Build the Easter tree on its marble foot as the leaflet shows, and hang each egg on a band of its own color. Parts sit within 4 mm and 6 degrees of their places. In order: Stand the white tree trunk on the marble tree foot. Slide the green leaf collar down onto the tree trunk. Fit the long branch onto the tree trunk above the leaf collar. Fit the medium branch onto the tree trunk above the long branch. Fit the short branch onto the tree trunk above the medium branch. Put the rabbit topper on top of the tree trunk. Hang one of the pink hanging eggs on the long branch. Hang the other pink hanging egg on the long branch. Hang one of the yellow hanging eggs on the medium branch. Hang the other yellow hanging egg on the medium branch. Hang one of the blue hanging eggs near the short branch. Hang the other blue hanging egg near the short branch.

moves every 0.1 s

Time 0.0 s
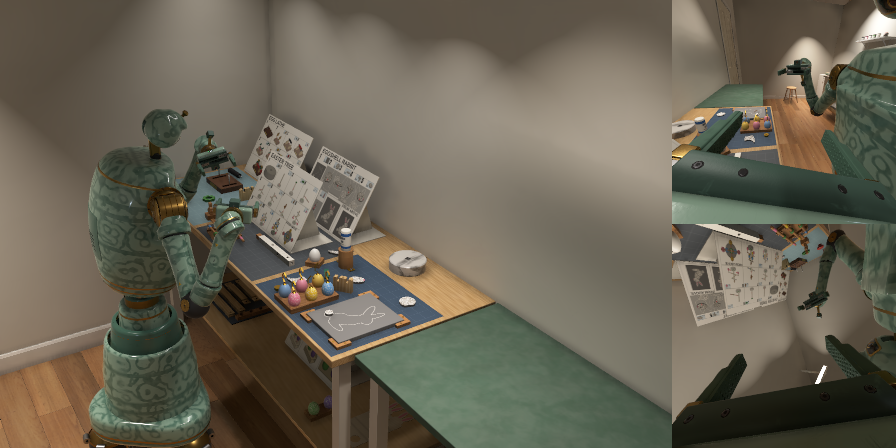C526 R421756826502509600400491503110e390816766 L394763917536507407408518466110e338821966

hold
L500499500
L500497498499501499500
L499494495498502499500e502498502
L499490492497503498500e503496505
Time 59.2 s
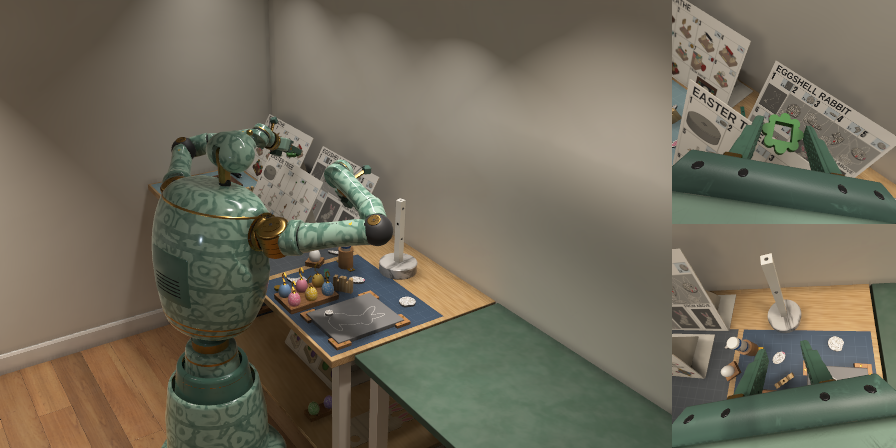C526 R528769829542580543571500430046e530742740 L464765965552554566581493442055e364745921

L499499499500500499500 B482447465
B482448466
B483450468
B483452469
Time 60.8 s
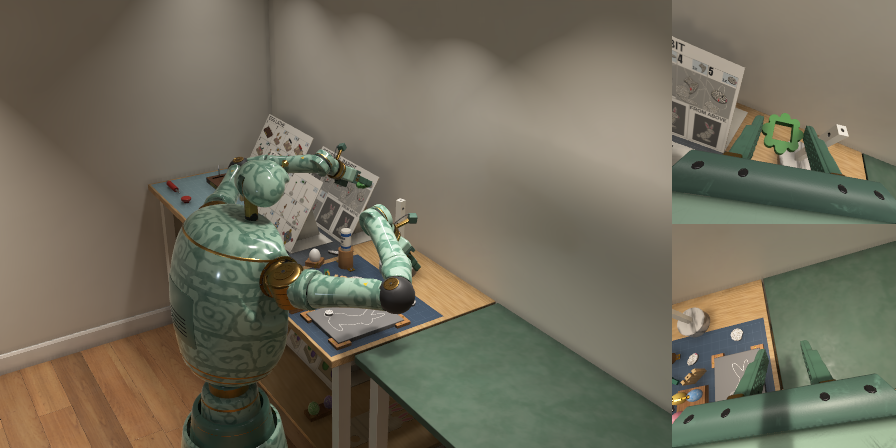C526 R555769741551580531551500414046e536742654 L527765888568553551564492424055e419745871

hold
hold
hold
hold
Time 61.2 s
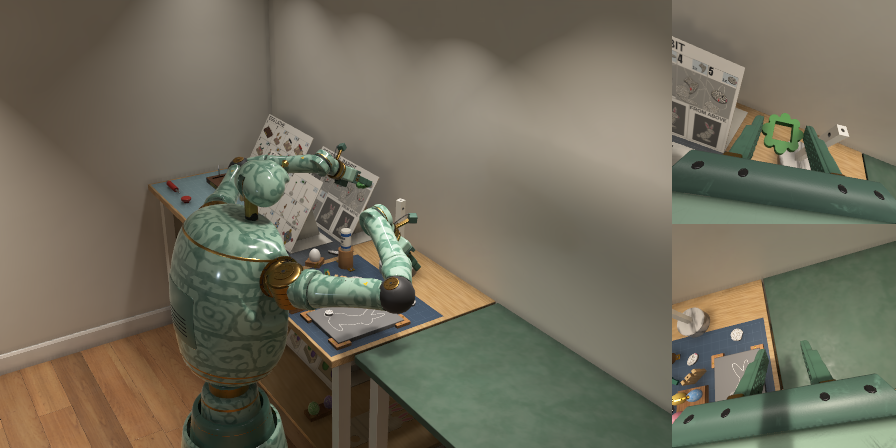C526 R555769741551580531551500414046e536742654 L527765888568553551564492424055e419745871

L502499495500500499500
L506499489500499498500
L513500481499499496500
L518500473499498495500
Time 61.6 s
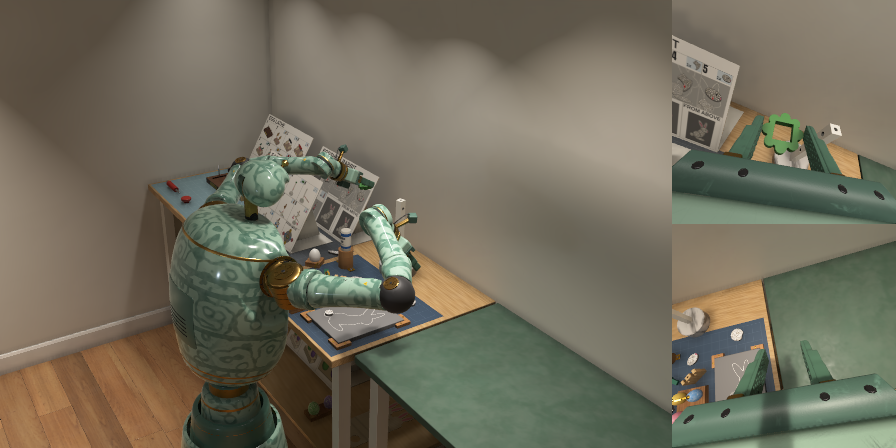C526 R555769741551580531551500414046e536742654 L530765884569551551564489424055e422745871

L520500469499498495500
L519500470499498494500
L513500478
L508499486500500497500
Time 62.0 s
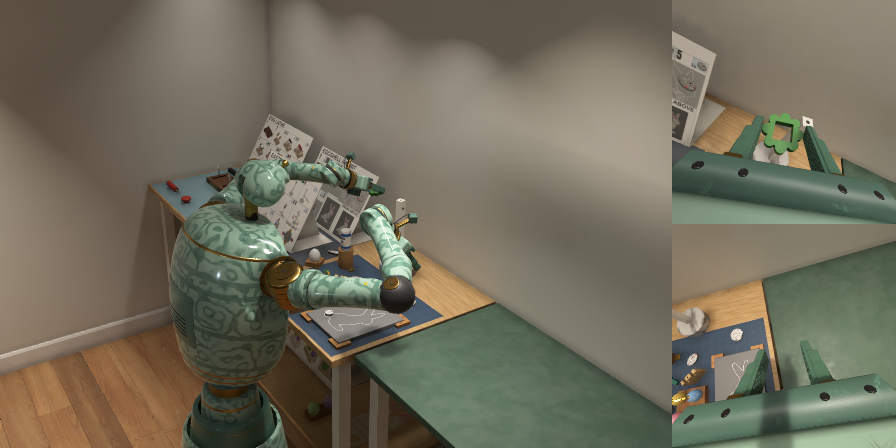C526 R555769741551580531551500414046e536742654 L538765872571547553566484426055e432745868

L503499494
hold
hold
hold
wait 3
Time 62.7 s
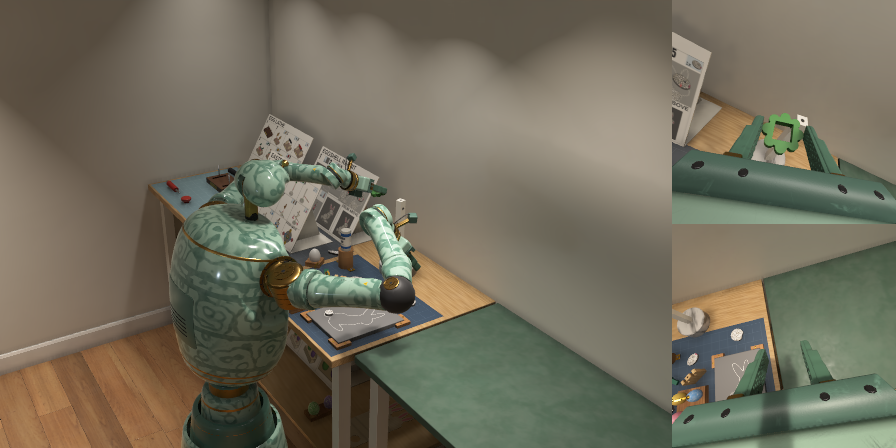C526 R555769741551580531551500414046e536742654 L539765870572545553565483426055e433745868

L505502500499499498500
L512504501499499496500
L520507501499500493500
L526509502499500491500
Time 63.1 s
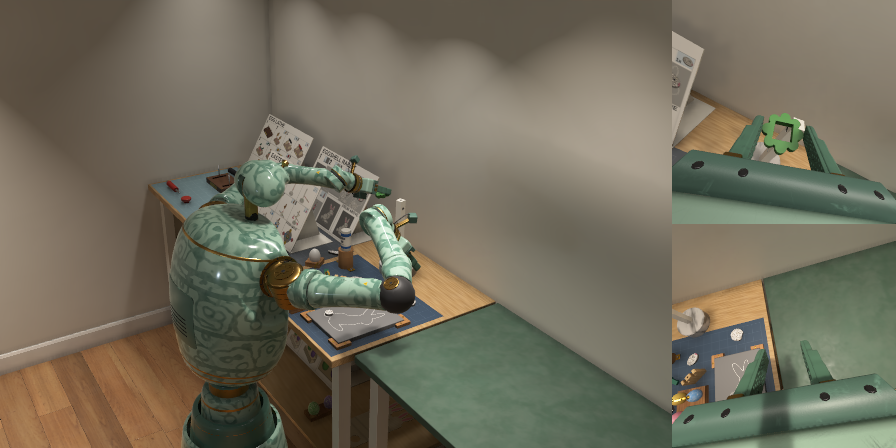C526 R555769741551580531551500414046e536742654 L545767871574542553564478427055e436748867

L527509502499499491500
L525507501499499492500
L519504500500500495500
L513501499
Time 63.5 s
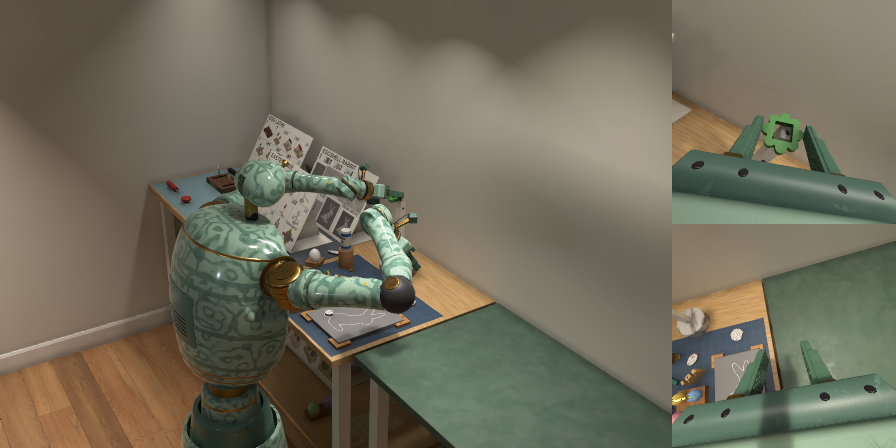C526 R555769741551580531551500414046e536742654 L556770872578534553562471428055e443753864

L509499499e508497495
L506499499
L503499499
hold
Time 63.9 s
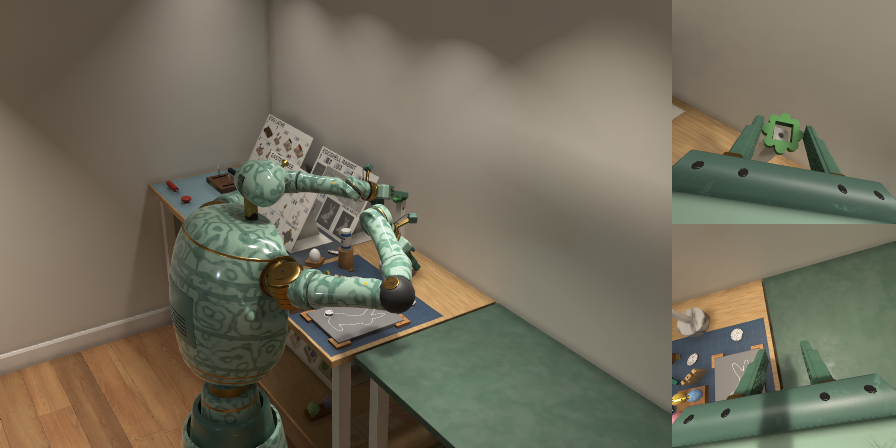C526 R555769741551580531551500414046e536742654 L559770871578534553562471427055e446752862

L500500500500500502500
L500500500500500505500
L501501499500500509500
L501502498501500512500
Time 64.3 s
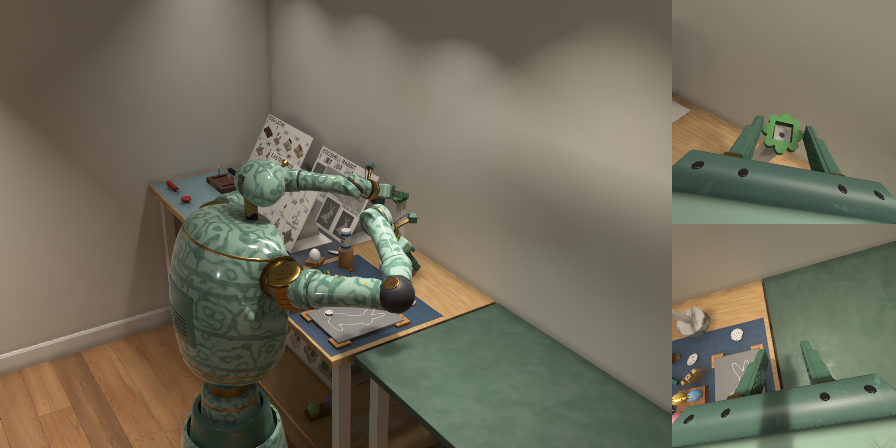C526 R555769741551580531551500414046e536742654 L559771871575540553564475427055e448750861

L501503499501500514500
L501502500501501515500
L501503500501500515500
L501502499501500514500
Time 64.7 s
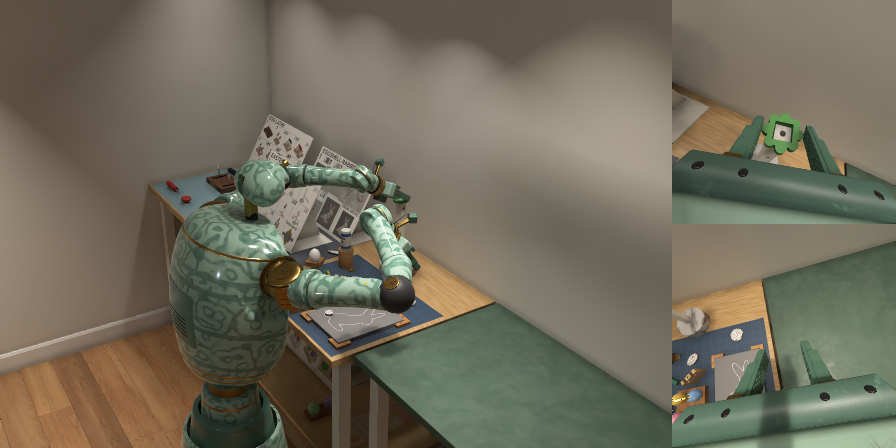C526 R555769741551580531551500414046e536742654 L560772872566553553567489427055e453746856

L501501498501500511500
L500500499500500507500
hold
hold
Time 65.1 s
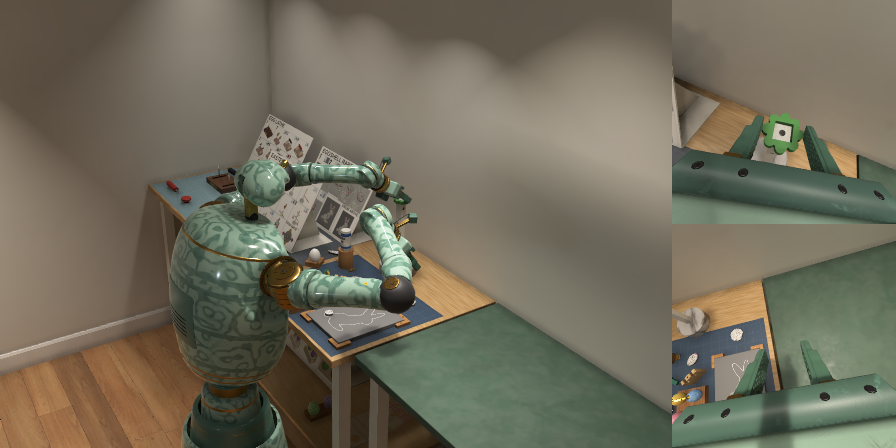C526 R555769741551580531551500414046e536742654 L560773871558562553568499427055e457744853

hold
L499501500
L498506500
L498514500501501500500
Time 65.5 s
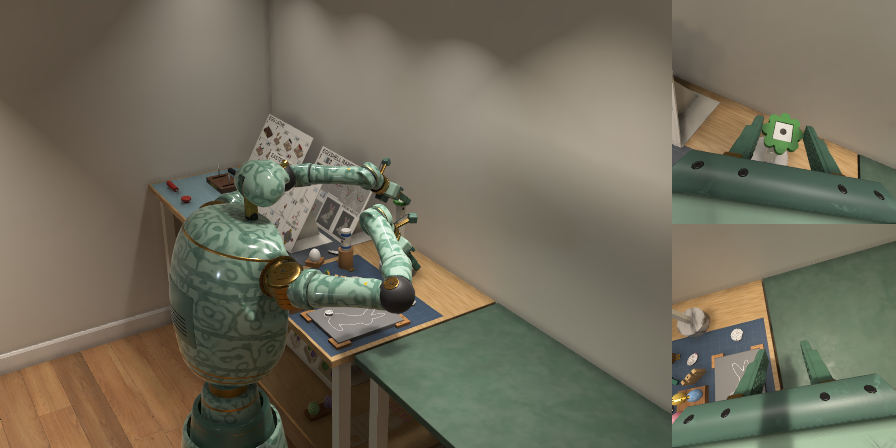C526 R555769741551580531551500414046e536742654 L560774871558562553568499427055e456745853

L499525500
L499535499
L499541499
L499544500
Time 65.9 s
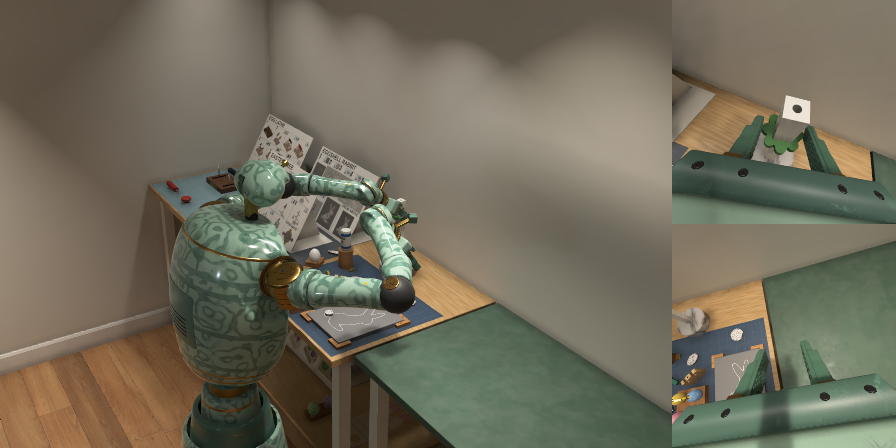C526 R555769741551580531551500414046e536742654 L559791871558561553568500426055e456752855

L499544499
L499543499
L499544499
L500544499500499500500
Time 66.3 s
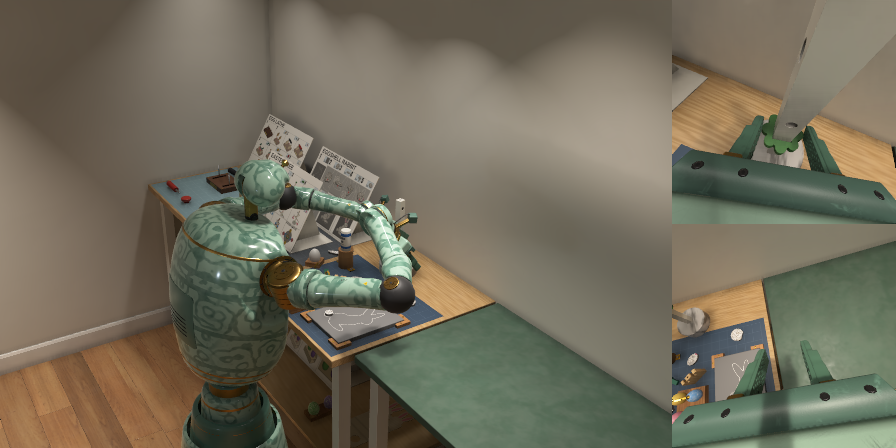C526 R555769741551580531551500414046e536742654 L559808871558561553567500426055e457762854

L500543499
L499541499
L499534499
L499526499
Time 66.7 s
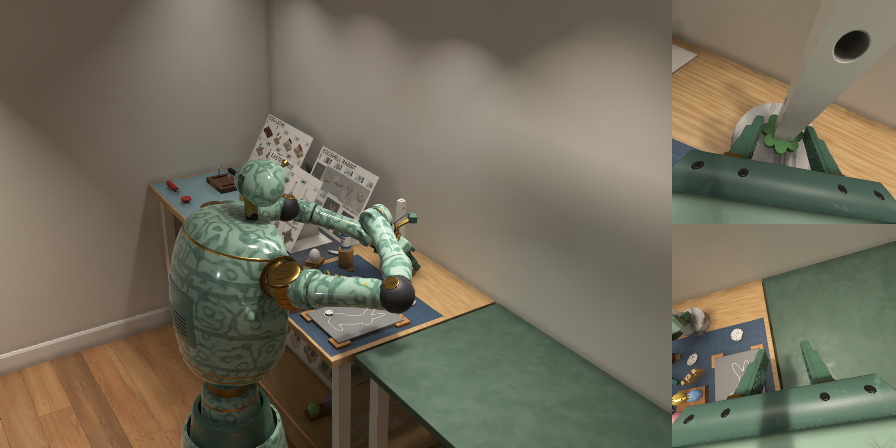C526 R555769741551580531551500414046e536742654 L559827871558561554568500427055e458772851

L499518500
L500512499
L500507499
L499504499
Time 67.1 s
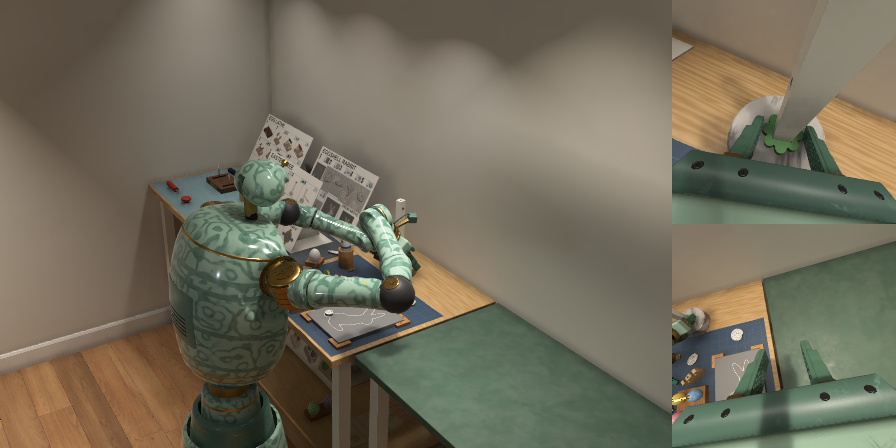C526 R555769741551580531551500414046e536742654 L559832870558561554568500426055e459775849

hold
hold
L500500500500500500500
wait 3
L500499500500500500500
hold
hold
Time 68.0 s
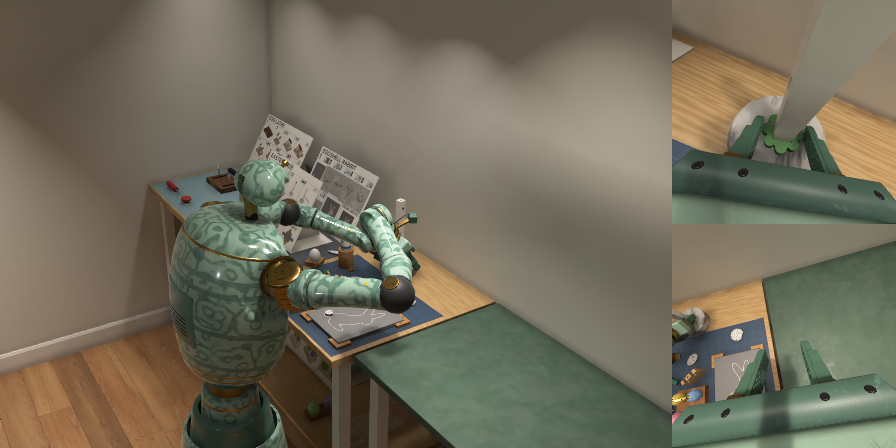C526 R555769741551580531551500414046e536742654 L559832870558560555568501426055e459775849

hold
L500500500500500500516
hold
hold
L499499500
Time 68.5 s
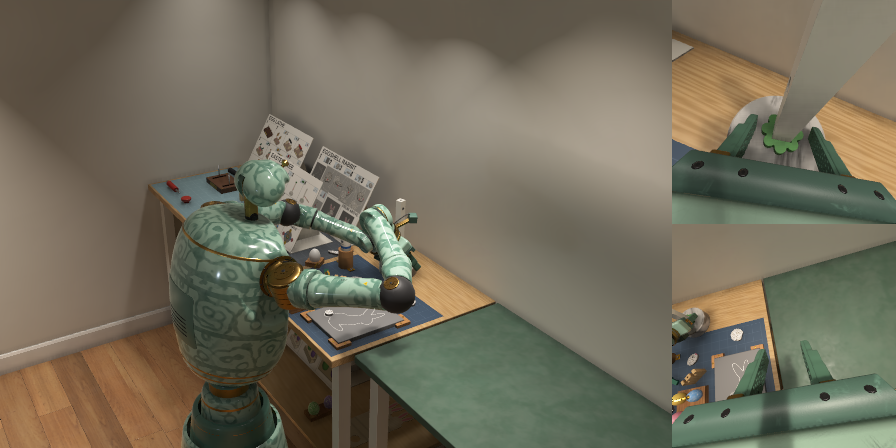C526 R555769741551580531551500414046e536742654 L559832870558560554568501426071e459775849

L498498499
L497497497499500500500
L495494495498500500500
L491487493
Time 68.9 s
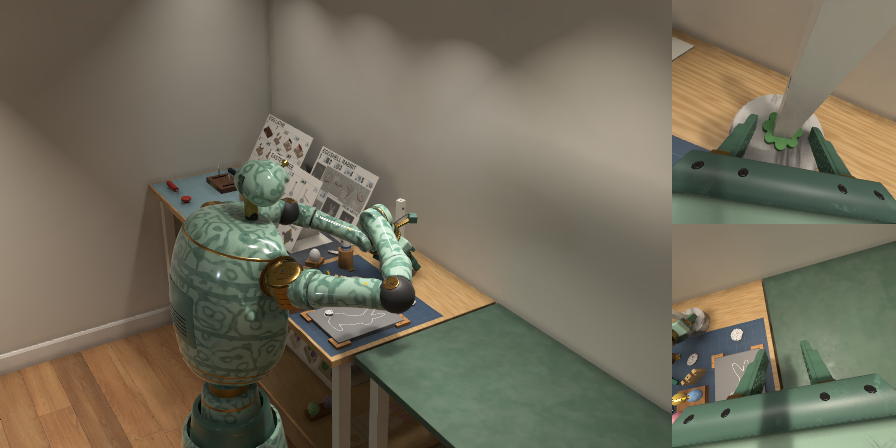C526 R555769741551580531551500414046e536742654 L558831869558561554568500426071e458774850

L489481491
L488478490
L488479490
L491485492
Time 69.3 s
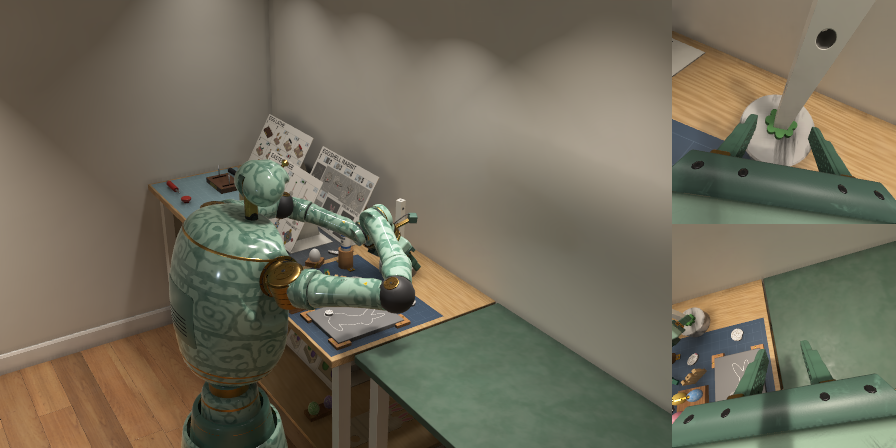C526 R555769741551580531551500414046e536742654 L553823865558561553568500426071e454770855

L495490496
L497495498
hold
hold
